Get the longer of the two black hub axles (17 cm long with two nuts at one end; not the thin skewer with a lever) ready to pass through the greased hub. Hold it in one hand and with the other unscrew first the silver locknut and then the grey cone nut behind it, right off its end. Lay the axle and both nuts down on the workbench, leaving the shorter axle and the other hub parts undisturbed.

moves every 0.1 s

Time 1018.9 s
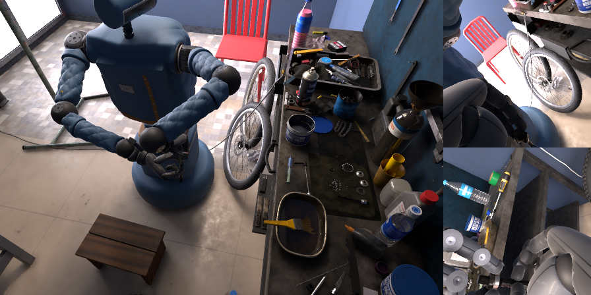C550 R467699396597496525524544413000t518536608i524552609m506545563r486543556e348682445 L466689396500600500483500401013t517468624i525438624m506439624r487460567e505631429

L500498502500446500500t502482494i499508498m500507497e524505511
L500498503500446500500t502484495i499508498m500505498e532510516
L499498503499446500500t503485495i499509497m500503499r500500497e538516520
L499498503500446500500i499511497m500502500r500500497
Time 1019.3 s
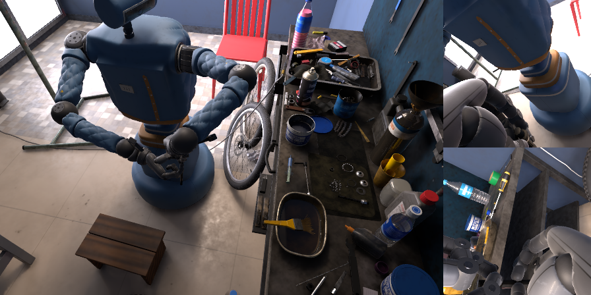C550 R467699396597496525524544413000t517536608i524552609m506545563r486543556e348682445 L466689396501600499561499421006t515463622i525437625m506445622r487460563e519635437

L499498503500446501500t504489496i499509497m500501500
L499498503499446500500t504491497i499508498m500500501r500500497
L499498503499447500500t503493498i499507498m500498501e530505534
L498498503499453501500t503494498i499506498r500499497
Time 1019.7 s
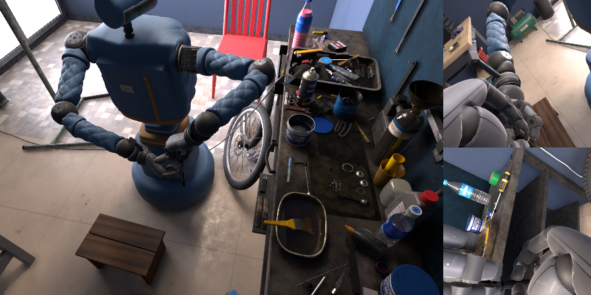C550 R467699396597496525524544413000t516536607i524552609m506545563r486543556e348682445 L466688396501600500600499492006t516464622i525437625m506445622r487459560e535638452

L498499503499458501500t502495499m500498501
L498499502500460500500t503496500i500505499m500498501r500499498
L498498502500463500500m500499500r500499499
L498499502499464500500t503495499r500499499
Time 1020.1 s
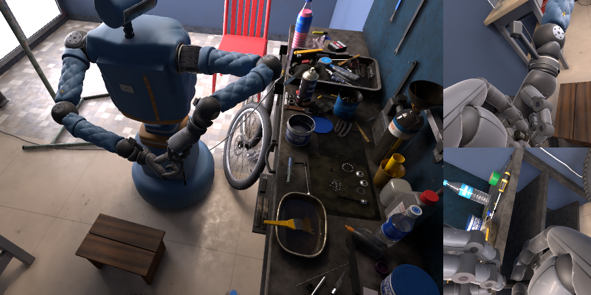C550 R466699396597496525524544413000t516537607i524552609m506545563r486543556e348683445 L465688396500600501586500551009t517466624i525438625m506442623r487458557e541641461

L498499502499464499500t502496499i500503499m500499500e503506503
L498499502499464499500t501497499i500502499r500500501
L498499501499463499500t501498499m500498501r500501502e497500492
L498498501499461499500r500501504
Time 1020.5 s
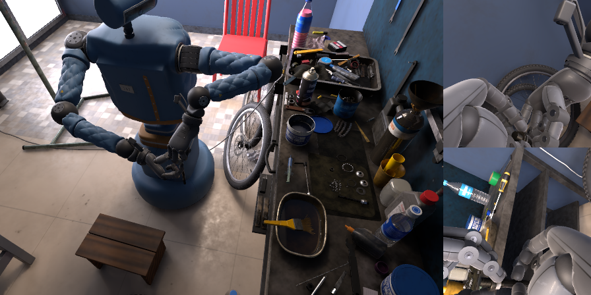C550 R466699396597496524524544413000t517537607i524552609m506545563r486543556e348683445 L465688396500600500546500589010t517467624i525439624m506441624r487458558e542643462

L499499501500459499500t501496499m500501500
L499498500499457499500t501494498i500502499m500503499r500500501
L498498500499454499500t501492498i500503499m500504498r500499498
L498498500499451499500t501492498i500504499e462474464
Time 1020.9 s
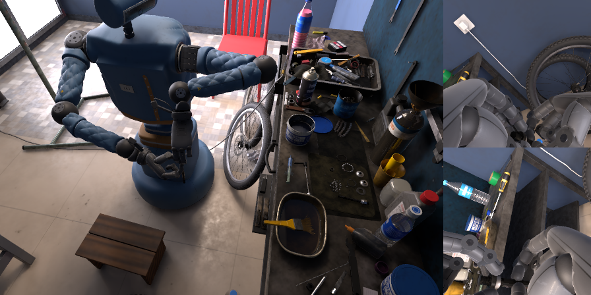C550 R467699396597496524524544413000t517536607i524552609m506545563r486543556e348683445 L465688396499600500481499598009t517466623i525439624m506441624r487458560e534636451

L499498500500448499500t501491498m500504498r500499497
L499497500500446498500e453479465
L499498500500446498500t501492498e452480470
L499498500499446498500t501493498e454481477
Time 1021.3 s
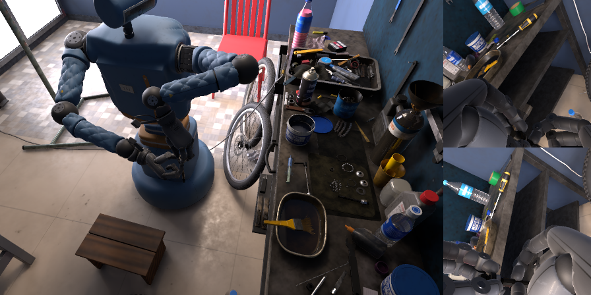C550 R467699396597496525524544413000t517536607i524552609m506545563r486543556e348683445 L465688396499600500422499562009t517465623i525439624m506441624r486457557e516626438

L500498501500446499500t501494498m500503499e458481484
L500498501500447499500t500495498i500503499e462482489
L499497501500465499500t500496499e473487494
L499497501500487499500
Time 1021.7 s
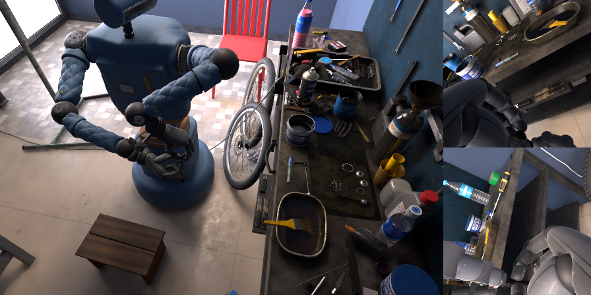C550 R467699396597496525524544413000t517536607i524552609m506545563r486543556e348682445 L465688396500600500401500486009t517465623i525439624m506441624r486457557e501618433

hold
Lt500496499i500502500
Lt500497499m500502499
Lt500499500i500501500m500501500
Lt500501500i500500499m500499500
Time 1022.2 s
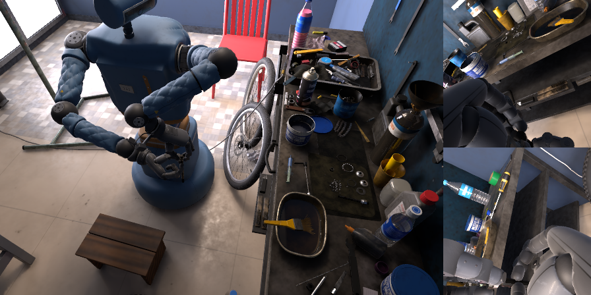C550 R467699396597496525524544413000t517536607i524552609m506545563r486543556e348682445 L465688395500600500401500484010t517466623i525439625m506440624r486457557e501618433

Lt500501500i500499499m500499500
Lt500502500i500498500m500498500
Lt500503500i500497500m500498500
Lt500505500i500495500m500495500
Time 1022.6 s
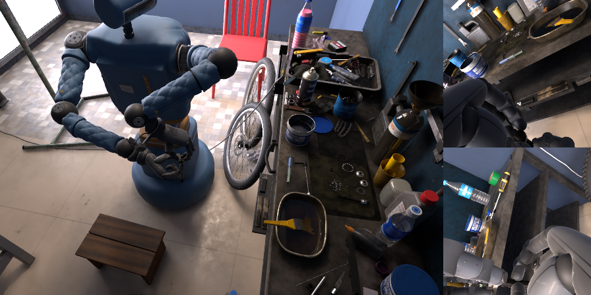C550 R467699396597496525524544413000t518536607i524552609m506545563r486543556e348682445 L465688396500600500401500484015t517469623i525436624m506438624r486457557e501618433

Lt500505500r500501504
Lm500496500r500502506
Li500500501r500502507
Lt500501500r500501505
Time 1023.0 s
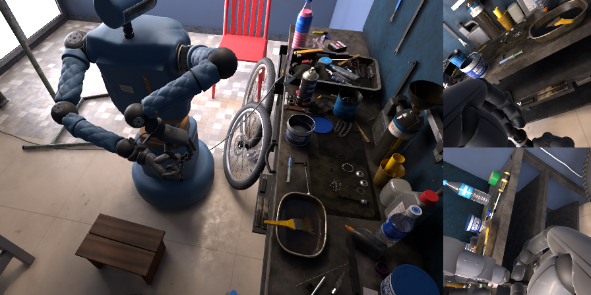C550 R467699396597496525524544413000t518536608i524552609m506545563r486543556e348682445 L465688396500600500401500484023t517473623i525433624m506434624r487459562e501618433

Lr500500504
L499499501499501500500
L499499501499517500500
L499498502500537500500
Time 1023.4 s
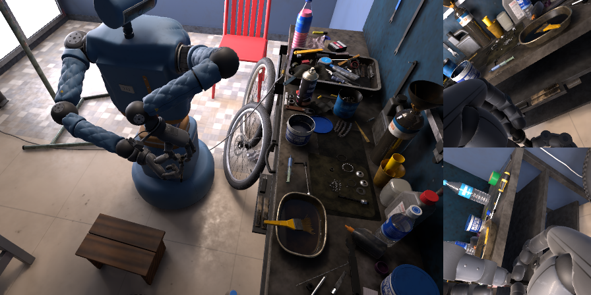C550 R467699396597496525524544413000t518536608i524552609m506545563r486543556e348682445 L465688395500600499400500503023t517473623i525433625m506433624r487459566e502618434

L499498503500548500500e523499513
L499498502500550500500
L499498502500550499500
L499499502500550500500e541523519
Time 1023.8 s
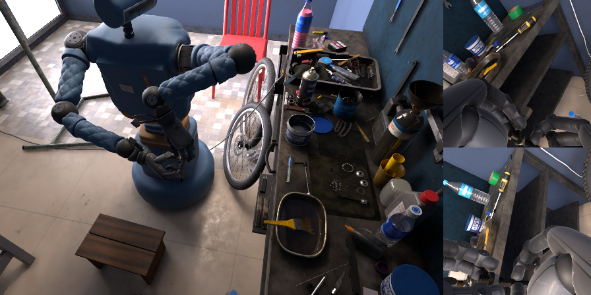C550 R467699396597496525524544413000t518536608i524552609m506545563r486543556e348682445 L465688396500600500430500571023t517473623i525433625m506433624r487459566e515619441

L499499502500550500500
L500499502500550500500e544537526
L500498502500549500500
L500499502500547500500
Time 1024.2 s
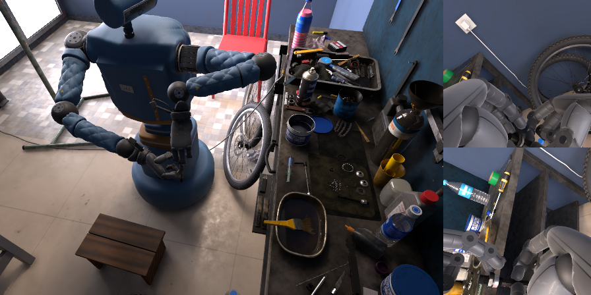C550 R467699396597496525524544413000t518536608i524552609m506545563r486543556e348682445 L465688396500600500489500599023t517473623i525433625m506433624r487459566e534634453

L500498502500544500500
L500498502500541500500
L500499501500539500500
L500499501500538500500
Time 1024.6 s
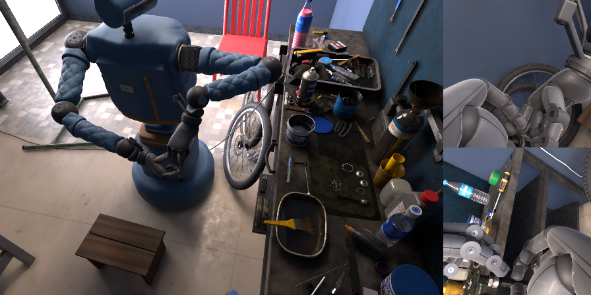C550 R467699396597496525524544413000t518536608i524552609m506545563r486543556e348682445 L465688396500600500557500582023t517473623i525433625m506433624r487459566e542643462

L500498501500537500500e500501500
Rt505515494 L500498501499538499500
L500498501499539499500e494506485
Re500501500 L500499501500540500500e490513479
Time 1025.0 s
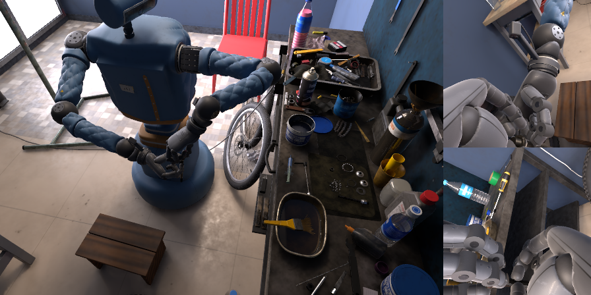C550 R467699396597496525524544413000t518536608i524552609m506545563r486543556e348682445 L465688396501600500593500538023t517473623i525433625m506433624r487459566e541645460

L500500501500544500500
L500499502500548499500
L500498501500551499500
L499498500500551500500
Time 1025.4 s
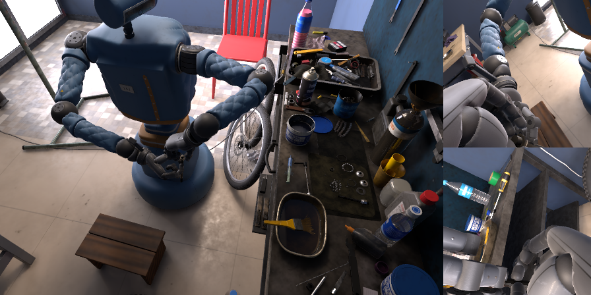C550 R467699396597496524524544413000t518536608i524552609m506545563r486543556e348682445 L466688396500600500594500466023t517473623i525433625m506433624r487459566e533646447

L499499501500551500500
L500499501500551499500e463493468
L499498501499550499500
L499498501499550499500
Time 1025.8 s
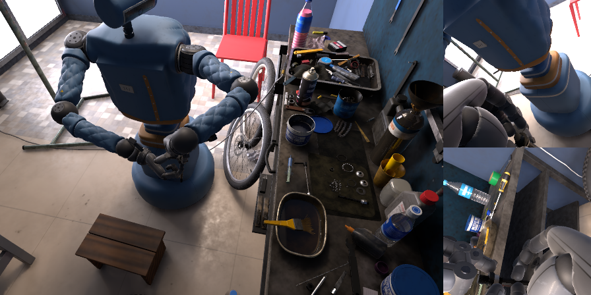C550 R467699396597496525524544413000t518536608i524552609m506545563r486543556e348682445 L466688396499600500552500414023t517473623i525433625m506433624r487459566e519645434

L500500501500551499500e465491479
L499499500499551499500e466472486
L499497500499550499500e469462493
L499497501499549499500e473467497
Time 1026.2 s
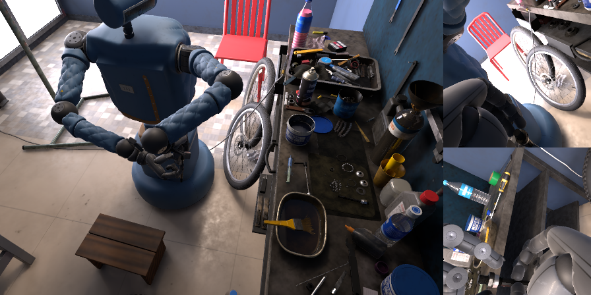C550 R467699396597496525524544413000t518536608i524552609m506545563r486543556e348682445 L465688395500600500468500405023t517473623i525433625m506433624r487459566e505635428

L500498501500533499500
L500498501500512499500e492494499
hold
hold
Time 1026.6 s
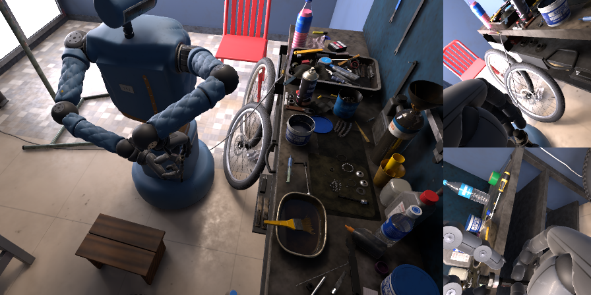C550 R467699396597496525524544413000t518536608i524552609m506545563r486543556e348682445 L466688395501600500450500413023t517473623i525433625m506433624r487459566e502629428

Lt500499500i500503499m500501500
L499498502500500501500t500495500i499506499m500504500
Li499506500
L499499502500496500500m500504500
L499499502500477500500t500500499i500499500m500499500
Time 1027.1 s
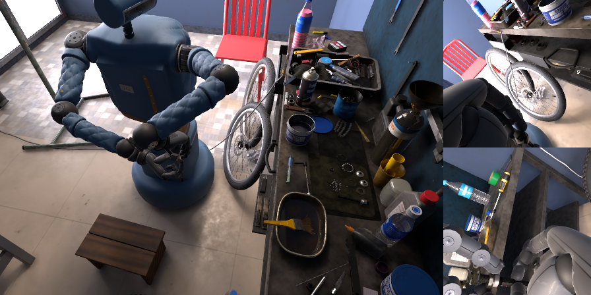C550 R467699396597496525524544413000t518536608i524552609m506545563r486543556e348682445 L465688396500600500452500412015t517469623i525438625m506437624r487459566e502630428

L500499502500456500500t501495498i500502498m500502499r500500499e510506503
L501498502500447500500t501488496i500505498m500504498r500500497
L500497502500446500500t502480494i499509497m500509497e524504512
L499498502500446501500t503475490i499513495m500510495r500500497
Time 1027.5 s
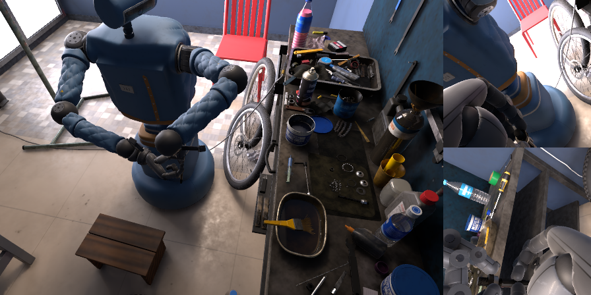C550 R467699396597496525524544413000t518536608i524552609m506545563r486543556e348682445 L466688396500600500514500401011t517466622i525438624m506440623r487459565e510632432

L499498503500446500500t504478491i499514495r500500497e537515519
L499498503500446500500t505480492i499516494m500505498
L500498503500446500500t505483494m500500502r500500497
L499497503499446501500t505485495i499514496m500498503r500500497
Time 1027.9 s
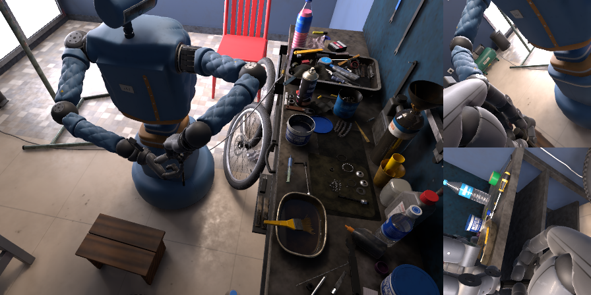C550 R467699396597496525524544413000t516536607i524552609m506545563r486543556e348682445 L466688396501600500588500452004t515463622i525437624m506448619r487459561e527637443

L498498503499447501500t505487496i499511497m500496503
L498498503500452500500t505490497i499510497m500494503r500499497e524504531
L498498503500457500500t504493498i499509497m500493503
L497498502499460500500t503497499i499507498m500493503
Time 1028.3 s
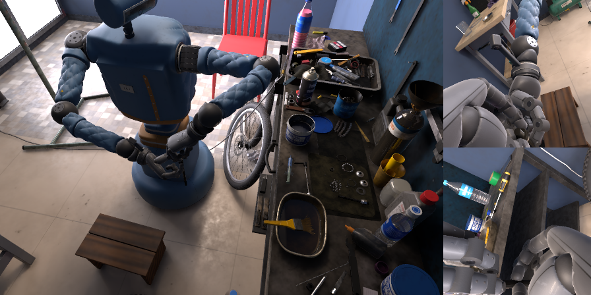C550 R466699396597496525524544413000t516537607i524552609m506545563r486543556e348682445 L466688396500600500597500525007t517464622i525437625m506444622r487458557e539640458

L498499502499463500500t502498499i499506498r500499499
L498498502500465500500t502497499i499507498m500499500
L498498502500465500500t502493498m500502499e504506504
L498498502499464500500t502489497i499507498m500503499e501509498
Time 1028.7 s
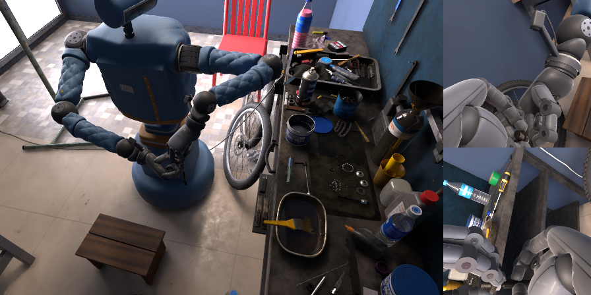C550 R466699396597496524524544413000t516537607i524552609m506545563r486543556e348682445 L465688396499600501569500572011t517467623i525439624m506441623r486458556e542642463

L498498502499463499500t503487496i499508498m500504499
L498498501500461499500t503487496i499509497m500503499
L498498501500459499500
L498498501499457499500t503489497
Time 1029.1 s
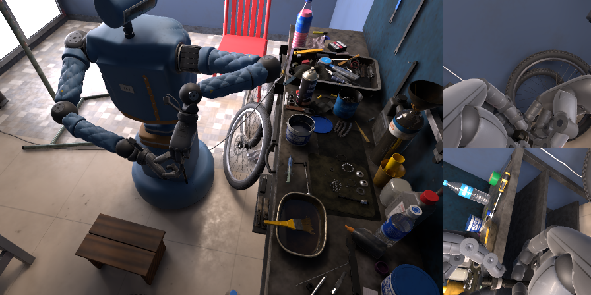C550 R466699396597496524524544413000t516537607i524552609m506545563r486543556e348682445 L465688396499600501517499599008t517465623i525439624m506444622r486458556e539640458

L498498500499454499500t503490497
L498498500500450499500t503491498i499509498m500500501
L499498500500448499500i499508498m500499501e457475464
L499498500500447499500t503491498i499507498
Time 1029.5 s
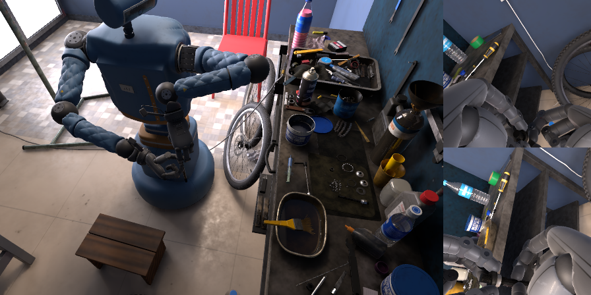C550 R466699396597496524524544413000t517537607i524552609m506545563r486543556e348683445 L465688396499600500454499589008t517466623i525439625m506444623r486458556e525630444

L499498501500446499500t502493498i499506498m500499500e453483470
L498499501500446499500t502496499i499505498m500498500e454482476
L499498501500446499500t502497499r500500501e456480483
L500498501501447499500m500498501e462485487
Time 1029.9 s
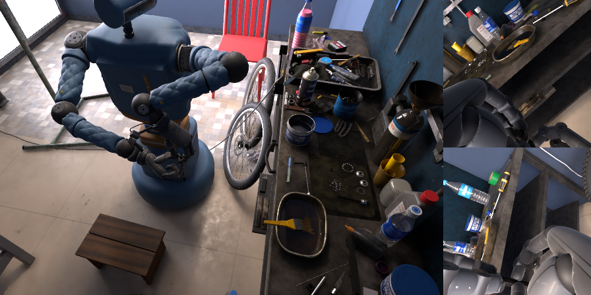C550 R466699396597496525524544413000t517536607i524552609m506545563r486543556e348682445 L465688396499600500401499516010t517466623i525438625m506442623r486458557e507622435

L499498501501464499500t502495499i499506498m500499500r500500502
L499498501500486499500t502492498i499507498m500501500r500500501
Lt502491498m500502499r500500499e494497499
L499498501
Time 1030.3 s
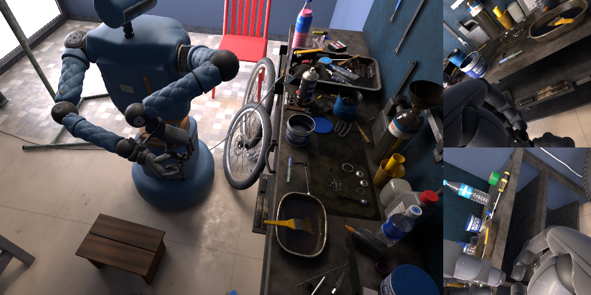C550 R467699396597496525524544413000t518536607i524552609m506545563r486543556e348682445 L465688396500600500401500484009t517466623i525438625m506442623r487458558e502619433

Lt502492498i499508498
Lt502494498i499506498
Lt501498499i500503499
Lt500501500i500500499m500499500r500500501
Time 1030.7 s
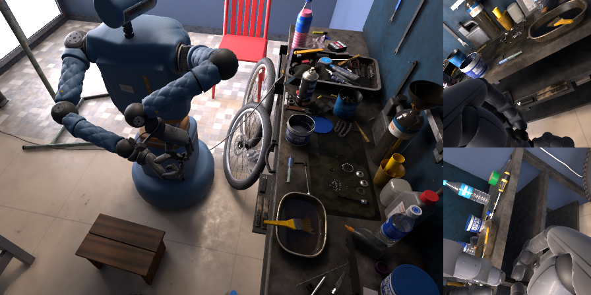C550 R467699396597496525524544413000t518536607i524552609m506545563r486543556e348682445 L465688395500600500401500484009t517466623i525437625m506443623r486458557e501619433

Lt500501500i500499500m500498500
L499499501500501500500t500502500i500498500m500497500
L499499501500519500500t500503500i500498500m500497500
L499498502500541500500t500505500i500496500m500495500
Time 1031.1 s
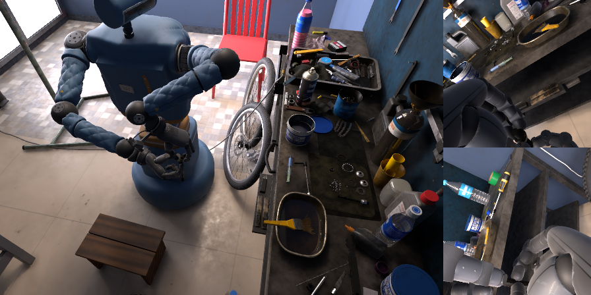C550 R467699396597496525524544413000t518536607i524552609m506545563r486543556e348682445 L465688395500600500400500505015t517468623i525435625m506440623r486458557e503619434

L499497503500551500500t500505500m500493501r500501504
L499498502500553500500i500498500m500493502r500501505e533504518
L499499502500554500500m500494502r500501505
L499498502500554500500t500501501i500501500m500498501r500501505e546524524
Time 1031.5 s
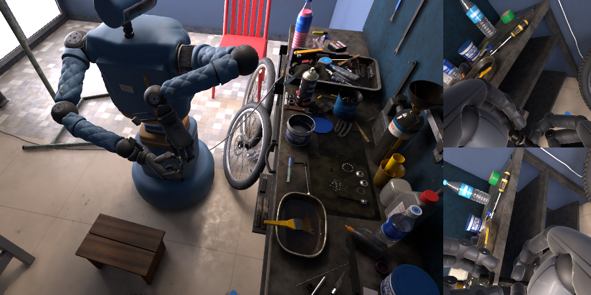C550 R467699396597496525524544413000t518536607i524552609m506545563r486543556e348682445 L465688396500600501436499576024t517472623i525432625m506432625r487459562e517621442

L499498502500553500500m500501500r500501504
L500499502500552500500r500501503
L500498502499549500500m500501500r500500502
L500498502499544500500r500500501
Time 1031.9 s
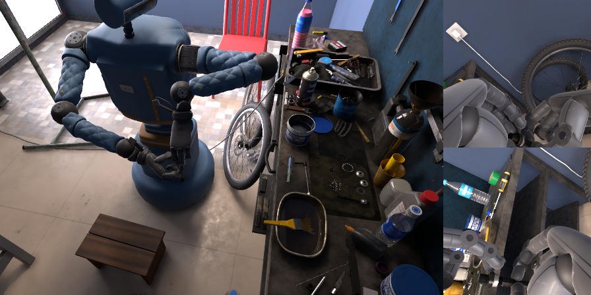C550 R467699396597496525524544413000t518536607i524552609m506545563r486543556e348682445 L465688396500600500507500600024t517473624i525433625m506433624r487460566e536635455

L500499502500541500500e519520521
L500499501500540500500
L500498501500538500500
L501499501500537500500
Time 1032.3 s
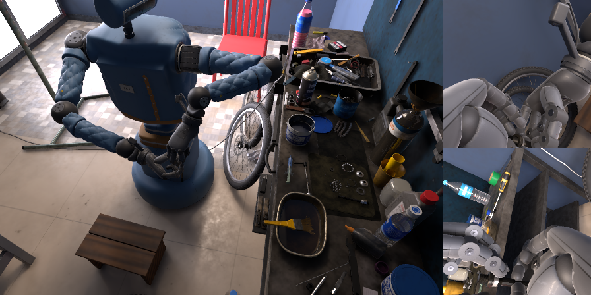C550 R467699396597496525524544413000t518536607i524552609m506545563r486543556e348682445 L465688396500600500562500579024t517473624i525433625m506433625r487460567e542643462

L501498501500538500500
L500498501500538500500e497506490
L500498501500539500500e493508483
Re501505502 L500499501500542500500e488510477
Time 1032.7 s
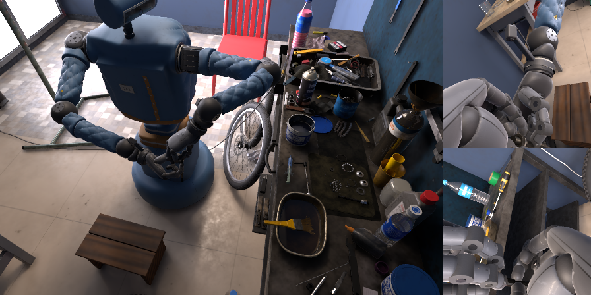C550 R467699396597496525524544413000t518536607i524552609m506545563r486543556e348682445 L466688396500600501595500531024t517473624i525433625m506433625r487460567e541646459

L499499501500545500500e483509472
L499499502500549500500
L500499501499552500500
L500499500499554500500
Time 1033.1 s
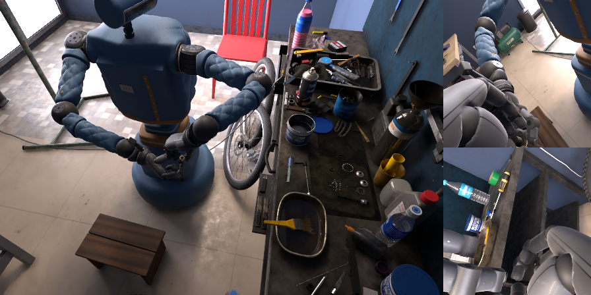C550 R467699396597496524524544413000t518536607i524552609m506545563r486543556e348683445 L466688396499600500590501457024t517473624i525433625m506433625r487460567e532648445

L499499501500555499500e461494464
L499498501500554499500
L499497500499554499500e461492473
L499499500499552499500e464487479
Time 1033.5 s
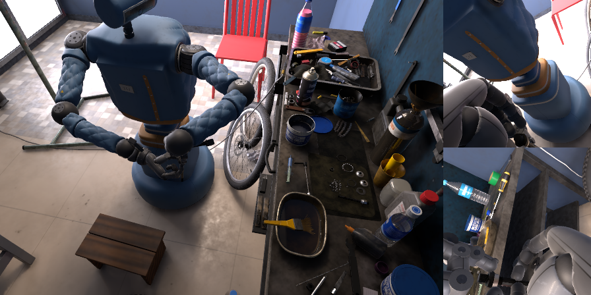C550 R467699396597496525524544413000t518536607i524552609m506545563r486543556e348683445 L465688396499600501530501405024t517473624i525433625m506433625r487460567e516646432

L499498500499549499500e467474486
L500498501499549499500e469463492
L500497501499551499500e470462497
L500498501500539499500e480477499
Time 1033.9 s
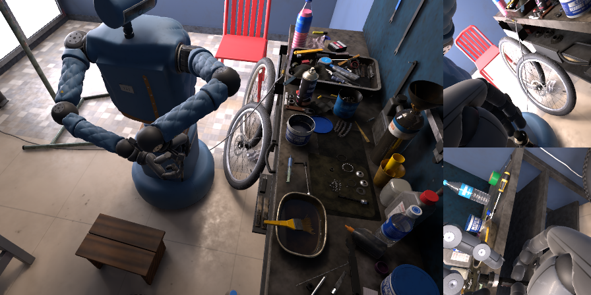C550 R467699396597496525524544413000t518536607i524552609m506545563r486543556e348683445 L465688395500600500464500407024t517473624i525433625m506433625r487460567e503632428

L499498501500518500500
hold
hold
Lt500498500i500501500
Lt500494500i499506500m500505500
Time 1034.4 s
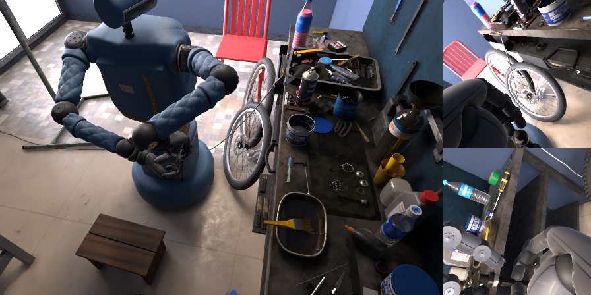C550 R467699396597496525524544413000t518536607i524552609m506545563r486543556e348683445 L465688395500600501450500413024t517473624i525433625m506433625r487460567e502630428

L500499502499499500500t500494500
Li499505500m500505500
L500498502499496500500t500497499i500502499m500501499
L499498502499477500500t501493498i500504499m500502499r500500499e502502500
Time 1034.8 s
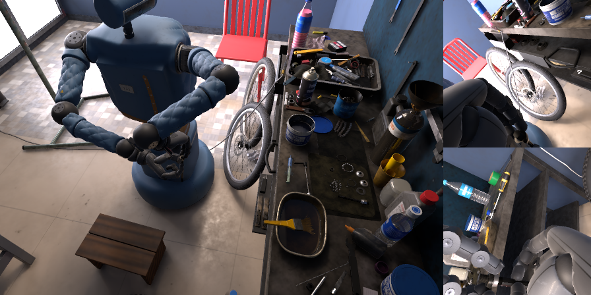C550 R467699396597496525524544413000t518536607i524552609m506545563r486543556e348683445 L466688395500600499453499412014t516468624i525438625m506438624r487460567e502630428

L500498502500457500500t501489496i500505498m500503498r500500497
L501498502500448500500e517506506
L500499502500446500500t502490497i500506498m500503499r500500497
L499498503500446501500i499507498r500500497
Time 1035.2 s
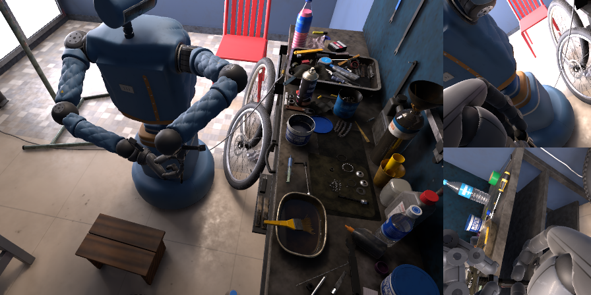C550 R467699396597496525524544413000t517536608i524552609m506545563r486543556e348683445 L466688395500600499513499401009t516465623i525438625m506441623r487460564e510631432

L499498503500446501500t503490497e537515520
L500498503500446501500i499508498r500500497
L499499503500446501500m500501500r500500497
L498498503500446500500t503491498
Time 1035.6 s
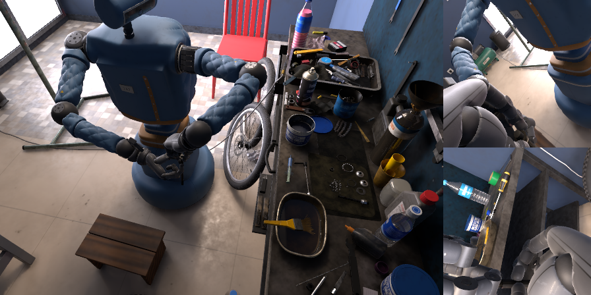C550 R467699396597496525524544413000t517536607i524552609m506545563r486543556e348683445 L466688396500600500588499452008t516465623i525439625m506442623r487460560e528637444

L499498503499447500500t503492498r500499497e530505534
L499498502499451501500i499506498
L498498502499456501500t502494498i500505498m500499500
L498499502500459501500t502495499i500504499r500499499
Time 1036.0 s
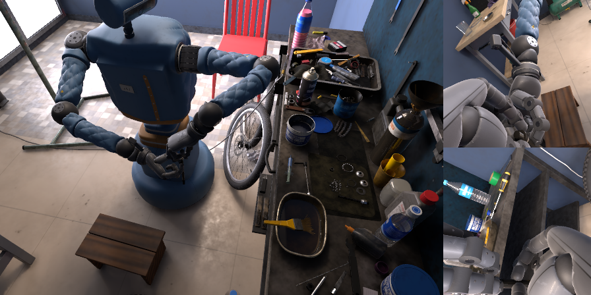C550 R467699396597496525524544413000t517537607i524552609m506545563r486543556e348683445 L466688396501600500599500517008t516465623i525439625m506442623r487459557e539640458

L498499502500462501500t502496499m500498501r500499500
L498498502500464500500t502495499i500505499
L498498502500464500500e504508503
L498499502500463500500
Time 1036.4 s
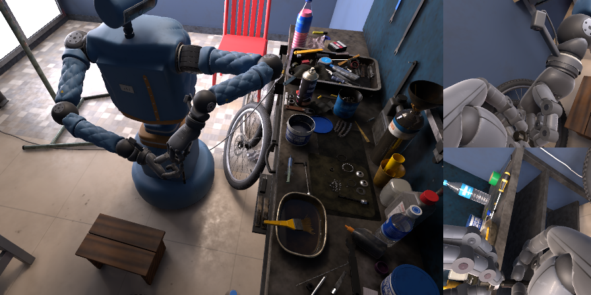C550 R466699396597496525524544413000t517537607i524552609m506545563r486543556e348683445 L465688396500600500568500573010t516466623i525439625m506440624r487458557e542643463

L499499501500462500500t502495499i500504499e497501492
L498498501499460500500m500501500r500500501
L498499501500457500500t501496499e485490477
L498499500500455500500t501497499r500501502
